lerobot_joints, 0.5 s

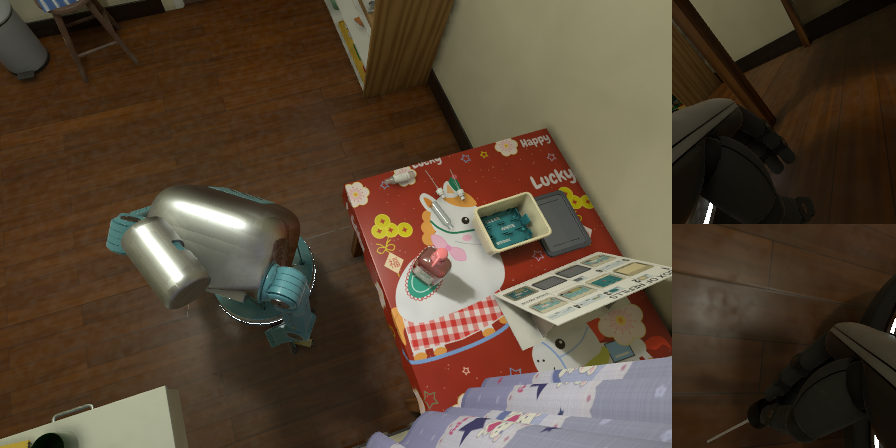R joints -4 24 -33 70 9 -28 -147, 193 -274 187, 62 5 -79, -79 7 -61, 4, tips 16 35 124, 21 55 126, 4 55 125. L joints 35 13 -90 39 50 -71 -145, 150 275 190, -10 26 -96, 93 -32 -18, 36, tips 15 -21 124, 21 -72 126, 4 -72 125. Torso joints 19. Base. Camera 413 424 2061, -37 -9 -93, -31 95 3
{"right_j1.pos": -3.7, "right_j2.pos": 24.3, "right_j3.pos": -32.6, "right_j4.pos": 70.1, "right_j5.pos": 9.4, "right_j6.pos": -28.1, "right_j7.pos": -147.0, "right_grip.pos": 4, "right_thumb_x.pos": 15.7, "right_thumb_y.pos": 35.5, "right_thumb_z.pos": 124.1, "right_index_x.pos": 21.5, "right_index_y.pos": 54.5, "right_index_z.pos": 126.0, "right_middle_x.pos": 4.0, "right_middle_y.pos": 55.1, "right_middle_z.pos": 125.2, "left_j1.pos": 35.2, "left_j2.pos": 12.5, "left_j3.pos": -89.9, "left_j4.pos": 39.3, "left_j5.pos": 50.1, "left_j6.pos": -71.3, "left_j7.pos": -144.5, "left_grip.pos": 38, "left_thumb_x.pos": 14.9, "left_thumb_y.pos": -21.0, "left_thumb_z.pos": 124.1, "left_index_x.pos": 20.7, "left_index_y.pos": -72.2, "left_index_z.pos": 125.5, "left_middle_x.pos": 4.0, "left_middle_y.pos": -72.0, "left_middle_z.pos": 125.0, "t1.pos": 19.2, "forward.pos": 0.0, "left.pos": 0.0, "turn_left.pos": 0.0}

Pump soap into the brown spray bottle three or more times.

{"right_j1.pos": -3.5, "right_j2.pos": 22.2, "right_j3.pos": -31.7, "right_j4.pos": 69.2, "right_j5.pos": 3.6, "right_j6.pos": -30.1, "right_j7.pos": -146.4, "right_grip.pos": 0, "right_thumb_x.pos": 15.6, "right_thumb_y.pos": 48.5, "right_thumb_z.pos": 119.6, "right_index_x.pos": 20.4, "right_index_y.pos": 45.1, "right_index_z.pos": 122.4, "right_middle_x.pos": 4.1, "right_middle_y.pos": 49.1, "right_middle_z.pos": 122.1, "left_j1.pos": 35.2, "left_j2.pos": 12.5, "left_j3.pos": -89.9, "left_j4.pos": 39.2, "left_j5.pos": 50.1, "left_j6.pos": -71.3, "left_j7.pos": -144.6, "left_grip.pos": 38, "left_thumb_x.pos": 15.0, "left_thumb_y.pos": -20.8, "left_thumb_z.pos": 124.2, "left_index_x.pos": 20.8, "left_index_y.pos": -72.4, "left_index_z.pos": 124.7, "left_middle_x.pos": 4.0, "left_middle_y.pos": -72.1, "left_middle_z.pos": 125.0, "t1.pos": 19.3, "forward.pos": -0.1, "left.pos": -0.3, "turn_left.pos": 0.0}
